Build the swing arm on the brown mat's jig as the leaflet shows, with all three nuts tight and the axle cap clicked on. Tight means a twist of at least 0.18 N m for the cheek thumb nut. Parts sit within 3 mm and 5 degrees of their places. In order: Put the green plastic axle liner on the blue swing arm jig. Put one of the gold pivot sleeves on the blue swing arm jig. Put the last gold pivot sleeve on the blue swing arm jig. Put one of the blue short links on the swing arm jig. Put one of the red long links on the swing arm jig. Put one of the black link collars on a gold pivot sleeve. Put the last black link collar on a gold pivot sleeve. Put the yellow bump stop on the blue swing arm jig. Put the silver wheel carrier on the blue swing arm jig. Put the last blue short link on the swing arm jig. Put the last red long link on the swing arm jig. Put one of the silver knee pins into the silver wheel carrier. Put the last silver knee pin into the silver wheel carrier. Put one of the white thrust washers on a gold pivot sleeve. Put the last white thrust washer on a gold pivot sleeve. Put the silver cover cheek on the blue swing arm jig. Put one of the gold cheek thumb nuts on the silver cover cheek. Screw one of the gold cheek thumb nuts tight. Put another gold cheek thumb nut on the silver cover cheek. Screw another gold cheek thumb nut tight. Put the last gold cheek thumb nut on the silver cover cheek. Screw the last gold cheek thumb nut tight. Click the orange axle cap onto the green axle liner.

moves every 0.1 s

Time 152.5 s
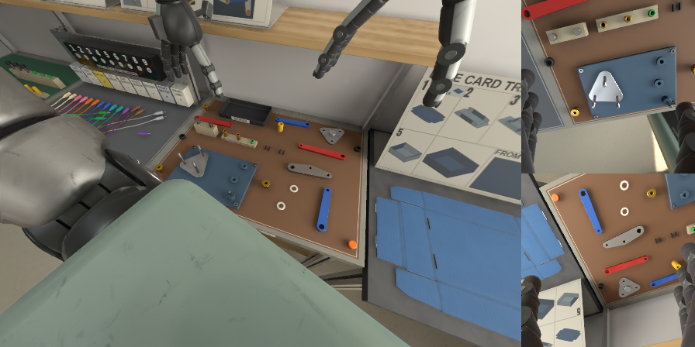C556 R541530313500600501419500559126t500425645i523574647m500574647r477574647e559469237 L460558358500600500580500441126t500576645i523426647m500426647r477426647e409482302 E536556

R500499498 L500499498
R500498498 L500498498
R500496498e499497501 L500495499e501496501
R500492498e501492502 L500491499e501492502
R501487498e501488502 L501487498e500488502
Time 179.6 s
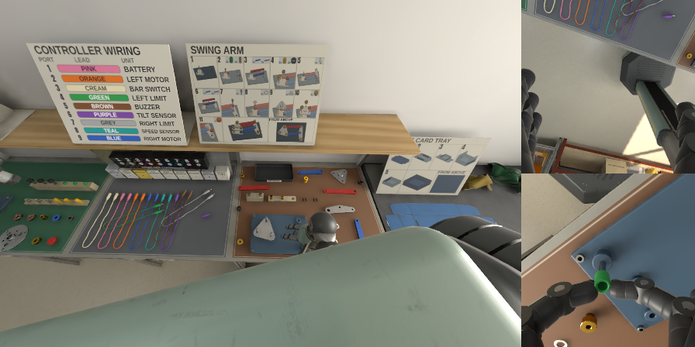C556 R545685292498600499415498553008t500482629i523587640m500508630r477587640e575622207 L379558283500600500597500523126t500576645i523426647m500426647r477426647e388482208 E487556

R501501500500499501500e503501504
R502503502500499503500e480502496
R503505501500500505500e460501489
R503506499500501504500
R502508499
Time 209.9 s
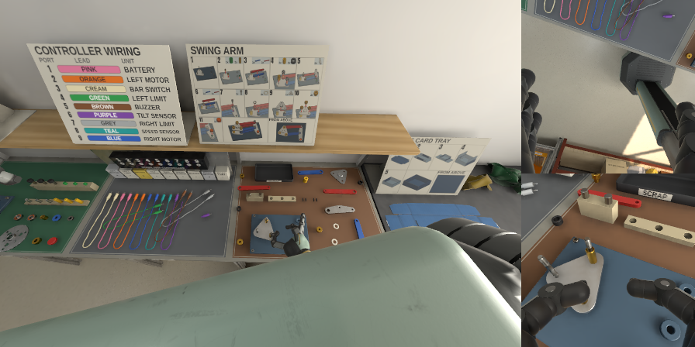C556 R523677304464555575590499544031t500475629i523602629m500524630r477598633e603607205 L379559283500600500597500523126t500576645i523426647m500426647r477426647e388482208 E487556

R523492504491516494500
R522492504492516494500
R522492503493516494500
R523492503494517494500
R523493504496517494500
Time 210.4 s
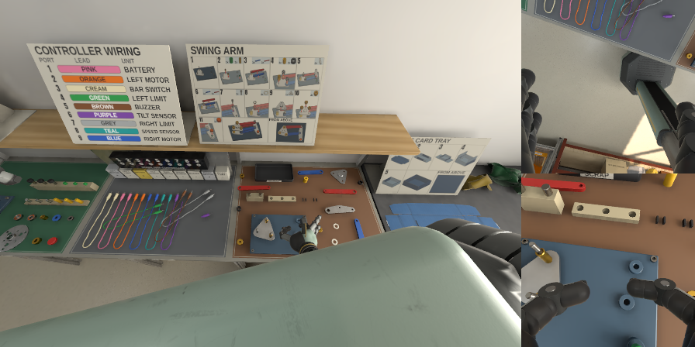C556 R536673306493569573599494515031t500475629i523602629m500524630r477598633e588608195 L379559283500600500597500523126t500576645i523426647m500426647r477426647e388482208 E487556

R523493504497517493500
R522493504497517493500
R523494504496516494500
R526496506495512494500
R531501509491505494500e484516515
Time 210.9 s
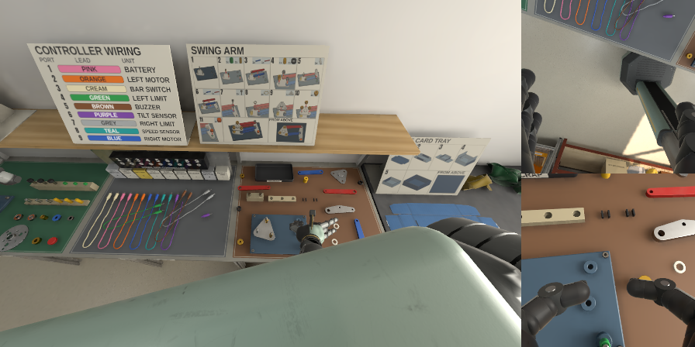C556 R549670308521573565598482488031t500475629i523602629m500524630r477598633e566613193 L379559283500600500597500523126t500576645i523426647m500426647r477426647e389482208 E487556

R536506514485497497500
R540508518482491499500e512521529
R541509519480488501500e519518531
R538508518481489501500e502516526
R536507515483490501500e465517524
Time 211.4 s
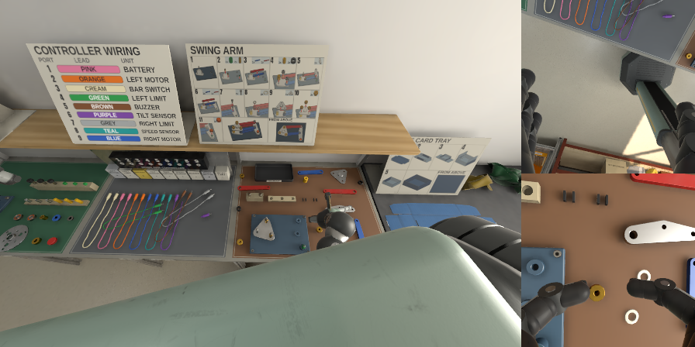C556 R569674317516589542597479509031t500475629i523602629m500524630r477598633e569623207 L379558283500600500597500523126t500576645i523426647m500426647r477426647e388482208 E487556

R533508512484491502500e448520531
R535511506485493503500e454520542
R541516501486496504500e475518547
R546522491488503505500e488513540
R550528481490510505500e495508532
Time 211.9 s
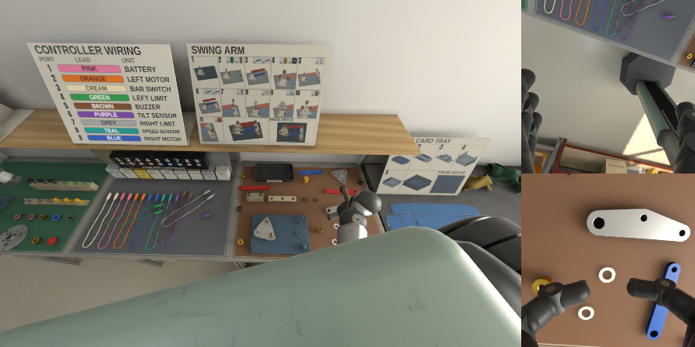C556 R590682319506598517597491522031t500475629i523602629m500524630r477598633e549632228 L379559283500600500597500523126t500576645i523426647m500426647r477426647e389482208 E487556

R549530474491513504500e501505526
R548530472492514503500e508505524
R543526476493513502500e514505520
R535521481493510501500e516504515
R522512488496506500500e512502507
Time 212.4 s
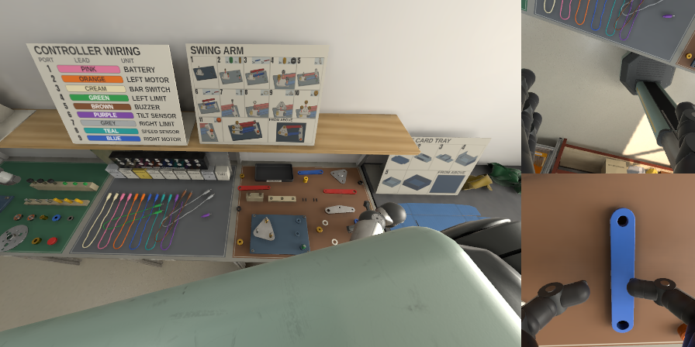C556 R612698307500600502600500500031t500475629i523602629m500524630r477598633e551635242 L379559283500600500597500523126t500576645i523426647m500426647r477426647e388482208 E487556

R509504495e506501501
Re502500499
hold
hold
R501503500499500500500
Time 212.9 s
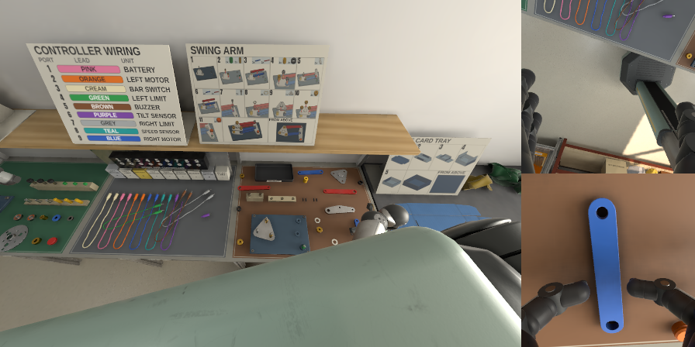C556 R614699305501600501600499498031t500475629i523602629m500524630r477598633e552635242 L379559283500600500597500523126t500576645i523426647m500426647r477426647e388482208 E487556

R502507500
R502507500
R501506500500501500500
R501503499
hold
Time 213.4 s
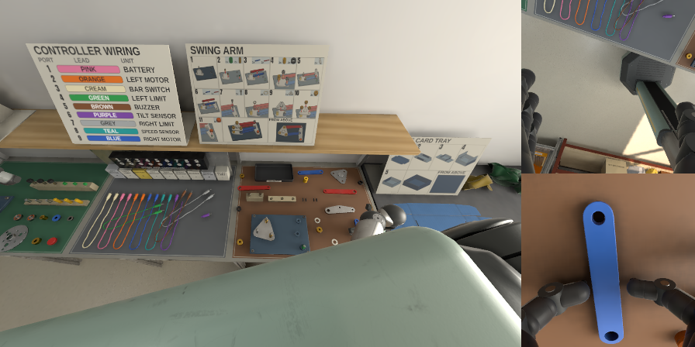C556 R614702306501600500600499497031t500475629i523602629m500524630r477598633e552635244 L379558283500600500597500523126t500576645i523426647m500426647r477426647e388482208 E487556

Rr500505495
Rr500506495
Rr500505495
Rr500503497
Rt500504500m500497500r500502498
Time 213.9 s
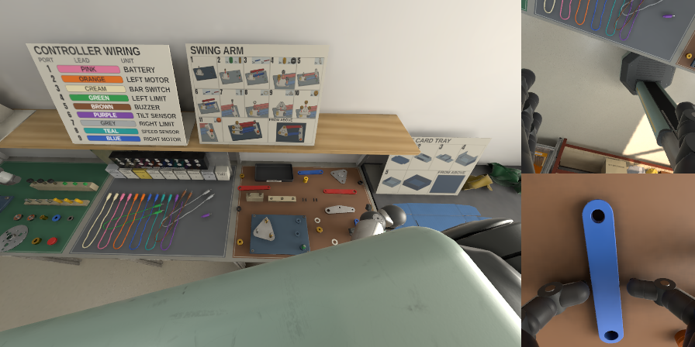C556 R614702305501600500600499497031t500475629i523602629m500524630r477600632e552635244 L379558283500600500597500523126t500576645i523426647m500426647r477426647e388482208 E487556

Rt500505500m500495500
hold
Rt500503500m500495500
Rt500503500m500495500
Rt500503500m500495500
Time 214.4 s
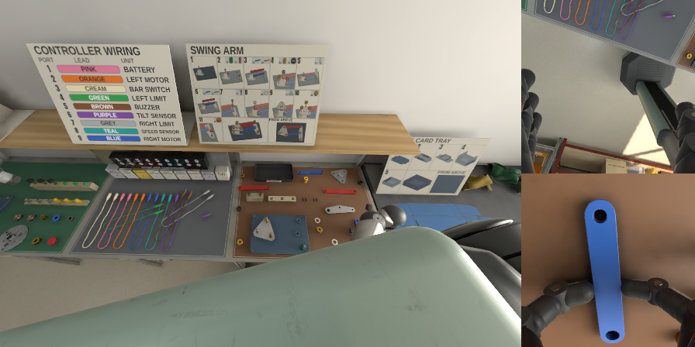C556 R614702305501600500600499497020t500479629i523602629m500518631r477600632e552635244 L379558283500600500597500523126t500576645i523426647m500426647r477426647e388482208 E487556

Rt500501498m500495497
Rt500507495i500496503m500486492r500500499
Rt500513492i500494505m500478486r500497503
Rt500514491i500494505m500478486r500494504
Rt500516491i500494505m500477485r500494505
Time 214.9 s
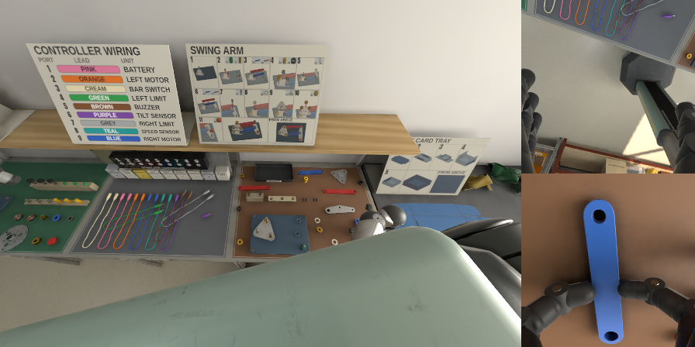C556 R614702305501600500600499497018t500480628i523597634m500516630r477596635e552635244 L379558283500600500597500523126t500576645i523426647m500426647r477426647e388482208 E487556

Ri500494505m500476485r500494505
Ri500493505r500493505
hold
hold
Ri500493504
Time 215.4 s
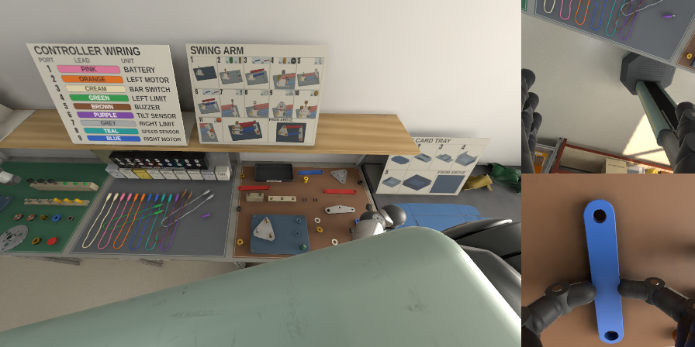C556 R615701306502600500600498497017t500481628i523593637m500516630r477592638e553635243 L379559283500600500597500523126t500576645i523426647m500426647r477426647e388482208 E487556

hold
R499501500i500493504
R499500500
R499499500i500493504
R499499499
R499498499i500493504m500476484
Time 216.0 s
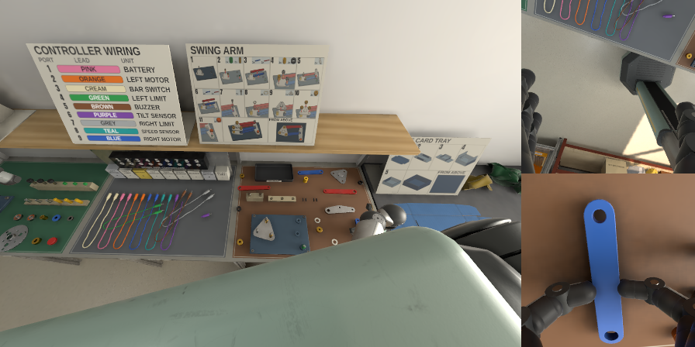C556 R615700306502600500600498497017t500481628i523588640m500516630r477589640e553635242 L379559283500600500597500523126t500576645i523426647m500426647r477426647e388482208 E487556

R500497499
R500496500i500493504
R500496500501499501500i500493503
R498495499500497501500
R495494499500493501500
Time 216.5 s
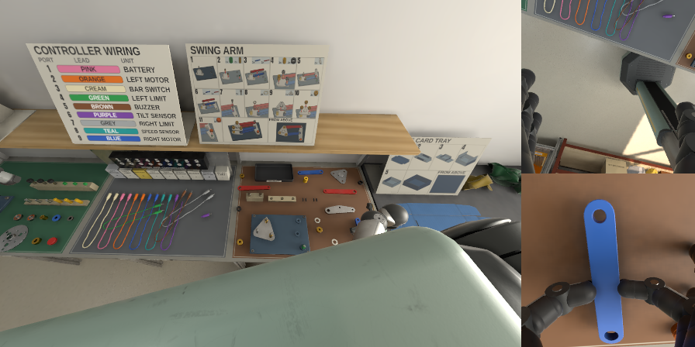C556 R614699305501600500600499499017t500481628i523579644m500516630r477585642e553635242 L379558283500600500597500523126t500576645i523426647m500426647r477426647e388482208 E487556

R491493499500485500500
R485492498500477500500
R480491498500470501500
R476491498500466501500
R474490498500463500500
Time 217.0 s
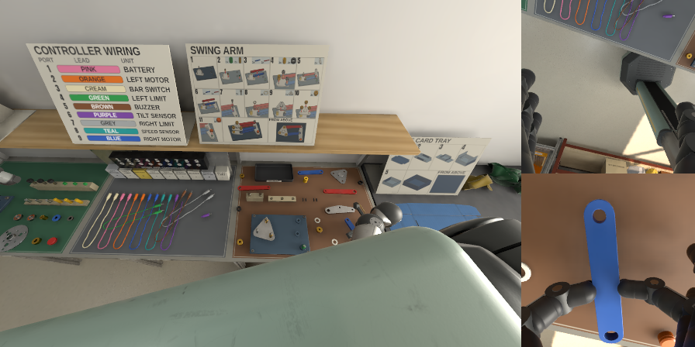C556 R604694305501600500590499544017t500481628i523578644m500516630r477585643e550634234 L379558283500600500597500523126t500576645i523426647m500426647r477426647e388482208 E487556

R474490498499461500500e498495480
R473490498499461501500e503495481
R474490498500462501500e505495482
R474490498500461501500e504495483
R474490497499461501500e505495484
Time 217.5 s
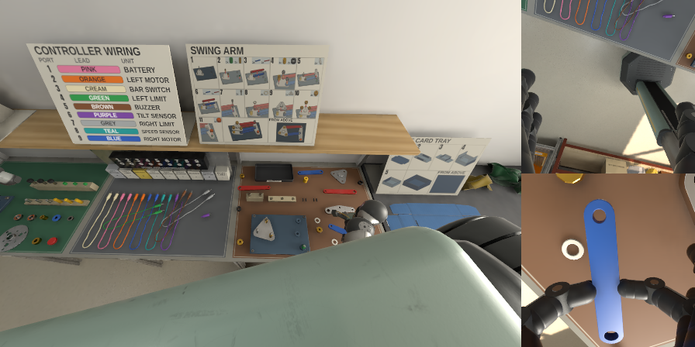C556 R590689304501600500537500593017t500481628i523578644m500516630r477585643e552631223 L379559283500600500597500523126t500576645i523426647m500426647r477426647e388482208 E487556

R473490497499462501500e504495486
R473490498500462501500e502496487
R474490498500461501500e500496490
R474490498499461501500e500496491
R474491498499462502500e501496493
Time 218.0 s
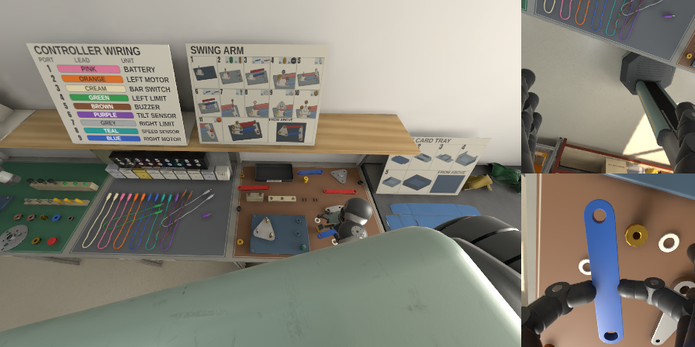C556 R575684303501600499464501593017t500481628i523578644m500516630r477585643e554628216 L379558283500600500597500523126t500576645i523426647m500426647r477426647e388482208 E487556

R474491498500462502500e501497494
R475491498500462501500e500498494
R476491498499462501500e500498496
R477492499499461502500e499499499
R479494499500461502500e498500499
